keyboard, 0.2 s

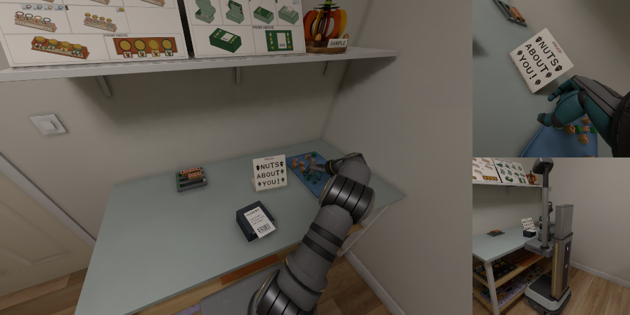R 347 561 550, -8 100 5, -57 -9 82, 18, tips 12 18 104, 13 61 105, 5 37 62. Base. Camera 676, 0 61 79, 100 0 0

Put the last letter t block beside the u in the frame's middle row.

> d22 f23 s4 q1 l1 x1
